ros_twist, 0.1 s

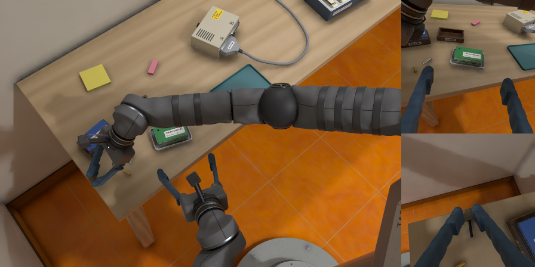R 746 30 786, 31 50 -81, 85 -52 0, 16. L 521 -67 871, 59 -62 -53, -73 -69 0, 118. Camera 374 251 1773, 15 -42 -90, -91 -41 3

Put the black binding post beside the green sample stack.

right_twist: {linear: {x: 0.002, y: 0.003, z: -0.015}, angular: {x: 0.00, y: 0.00, z: 0.00}}
right_gripper: {position: 0.016}
left_twist: {linear: {x: 0.000, y: 0.000, z: 0.000}, angular: {x: 0.00, y: 0.00, z: 0.00}}
left_gripper: {position: 0.118}
